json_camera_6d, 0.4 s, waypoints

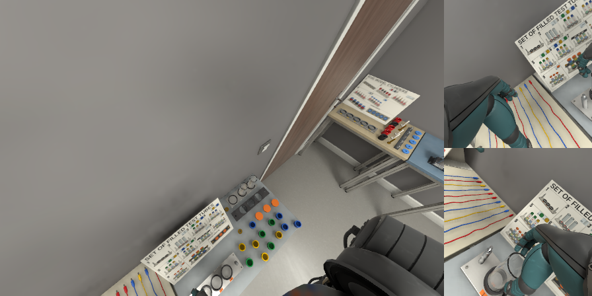R -83 678 655, 0 56 83, -84 -45 30, 60, tips 15 9 125, 24 84 126, 7 84 125, -10 41 62. L -247 749 477, 0 56 83, 59 67 -46, 96, tips 15 12 123, 21 -106 124, 4 -106 125, -13 -107 122. Base. Camera 1057, 0 -56 -83
{"right": {"position": [-0.083, 0.678, 0.655], "rotation": [-0.544, 0.697, -0.466, -0.839, -0.453, 0.301], "gripper": 0.060, "thumb": [0.015, 0.009, 0.125], "index": [0.024, 0.084, 0.126], "middle": [0.007, 0.084, 0.125], "ring": [-0.010, 0.041, 0.062]}, "left": {"position": [-0.247, 0.749, 0.477], "rotation": [0.811, -0.487, 0.324, 0.585, 0.671, -0.455], "gripper": 0.096, "thumb": [0.015, 0.012, 0.123], "index": [0.021, -0.106, 0.124], "middle": [0.004, -0.106, 0.125], "ring": [-0.013, -0.107, 0.122]}, "base": [0.000, 0.000, 0.000]}

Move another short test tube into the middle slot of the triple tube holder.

{"right": {"position": [-0.075, 0.638, 0.626], "rotation": [-0.544, 0.696, -0.468, -0.839, -0.449, 0.307], "gripper": 0.060, "thumb": [0.015, 0.010, 0.125], "index": [0.024, 0.085, 0.126], "middle": [0.007, 0.084, 0.125], "ring": [-0.010, 0.040, 0.066]}, "left": {"position": [-0.247, 0.748, 0.477], "rotation": [0.811, -0.486, 0.325, 0.585, 0.676, -0.448], "gripper": 0.096, "thumb": [0.015, 0.012, 0.123], "index": [0.021, -0.106, 0.124], "middle": [0.004, -0.106, 0.125], "ring": [-0.013, -0.107, 0.122]}, "base": [0.000, 0.000, 0.000]}
